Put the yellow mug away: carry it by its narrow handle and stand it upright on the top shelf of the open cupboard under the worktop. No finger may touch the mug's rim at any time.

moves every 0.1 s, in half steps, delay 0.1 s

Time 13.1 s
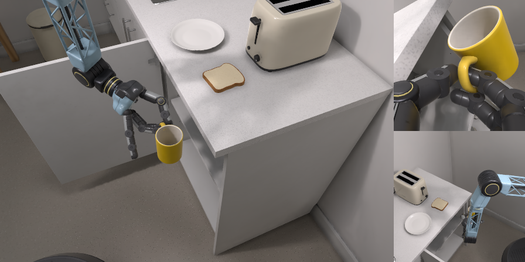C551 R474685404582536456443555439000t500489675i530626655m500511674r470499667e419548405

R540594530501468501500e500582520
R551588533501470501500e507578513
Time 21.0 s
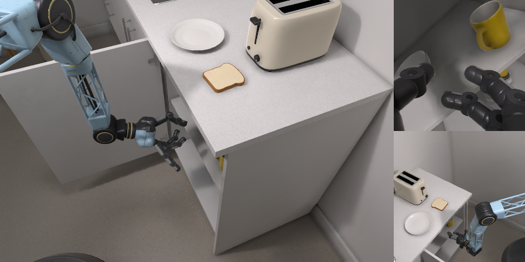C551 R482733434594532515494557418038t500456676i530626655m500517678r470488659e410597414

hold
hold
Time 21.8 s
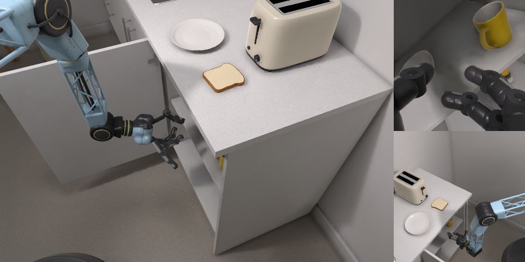C551 R481732435594531515494557418038t500456676i530626655m500517678r470488659e409595415

hold
hold
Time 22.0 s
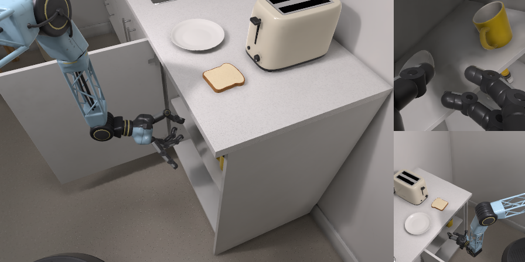C551 R481732435594531515494557418038t500456676i530626655m500517678r470488659e409595415

done
